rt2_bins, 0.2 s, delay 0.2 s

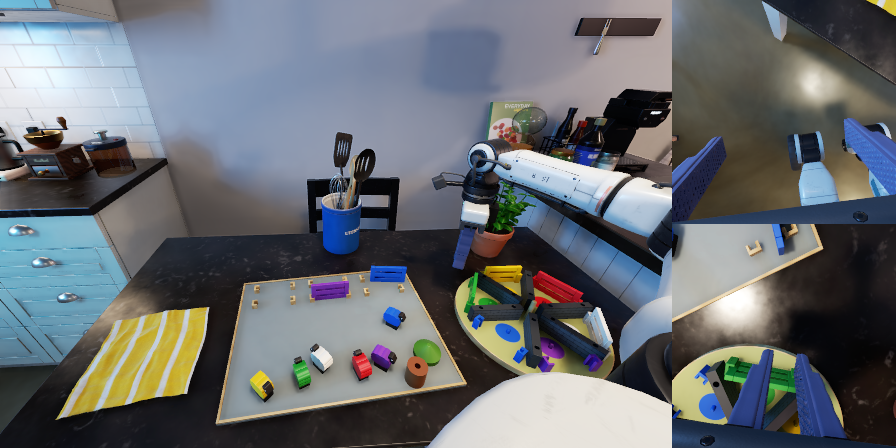R 327 -641 107, 0 0 -100, 39 -92 0, 23. L 396 194 200, 0 0 -100, 0 -100 0, 128. Base. Head -42 31. Camera 137 -60 527, 64 -57 -51, -67 -74 0

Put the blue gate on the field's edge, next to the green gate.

0 159 151 128 128 128 151 208 128 128 128 128 128 128 0 128 128 128 128 128
